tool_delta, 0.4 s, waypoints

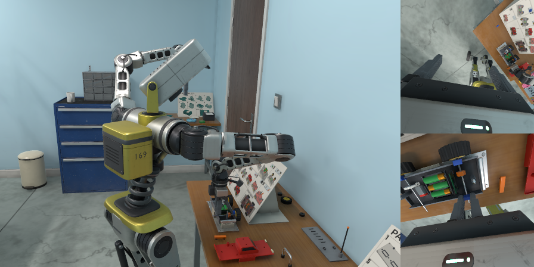R 102 649 1098, 0 100 0, 15 0 -99, 15. L -111 203 1524, 0 100 0, 69 0 -72, 110. Base. Camera 721, 1 27 96, 100 -4 0

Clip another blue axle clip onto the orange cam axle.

R498501505500500500485 L500500500500500500500 B500500500
